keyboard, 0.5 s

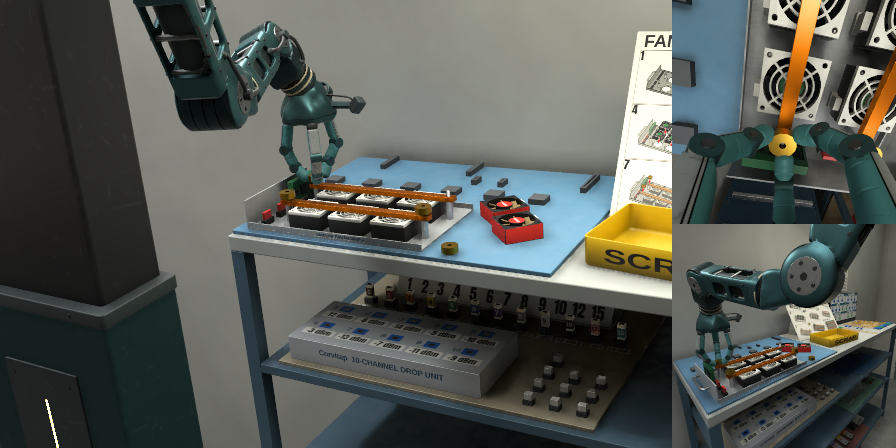R -89 493 1592, -1 100 -1, -78 -1 -62, 21, tips 0 -19 153, 16 9 152, -16 9 153. Base. Camera 1444, -4 35 94, 99 11 0

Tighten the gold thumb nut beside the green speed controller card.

> a1 w1 e63 x16 thumb 0 5 -3 index -7 -4 -4 middle 8 -4 -4
